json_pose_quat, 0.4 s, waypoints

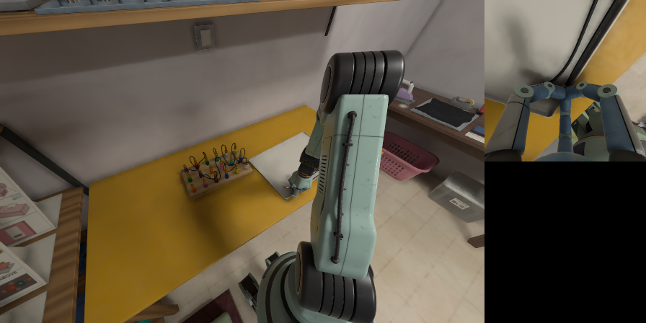R 233 -285 13, 0 0 -100, -100 5 0, 0, tips 0 -7 133, 7 4 133, -7 4 133. Base. Head -34 49. Camera 38 166 713, 55 -37 -75, -56 -83 0
{"arm": {"position": [0.233, -0.285, 0.013], "rotation": [0.000, -0.690, 0.723, 0.003], "gripper": 0.000, "thumb": [0.000, -0.007, 0.133], "index": [0.007, 0.004, 0.133], "middle": [-0.007, 0.004, 0.133]}, "base": [0.000, 0.000, 0.000], "head": [-0.594, 0.852]}

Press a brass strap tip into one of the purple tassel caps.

{"arm": {"position": [0.248, -0.270, 0.013], "thumb": [0.000, -0.003, 0.131], "index": [0.003, 0.002, 0.131], "middle": [-0.003, 0.002, 0.131]}, "head": [-0.593, 0.851]}
